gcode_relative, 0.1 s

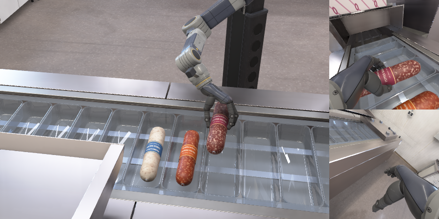R 430 -318 1147, 9 13 -99, 91 -42 3, 96, tips 15 -12 123, 21 106 124, 4 106 125, -13 107 122, -28 104 102. L 551 550 965, 31 36 -88, 65 -75 -8, 50, tips 15 -14 125, 21 -79 125, 4 -79 125, -13 -78 122, -27 -78 109. Camera 1350 1362 1811, -48 -67 -57, -81 59 -1

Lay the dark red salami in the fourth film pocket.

T1 G91 G1 X0.1 Y0.4 Z0.1
T2 G91 G1 X-1.9 Y6.3 Z-5.4 A0.0 B0.1 C1.8 S34.8
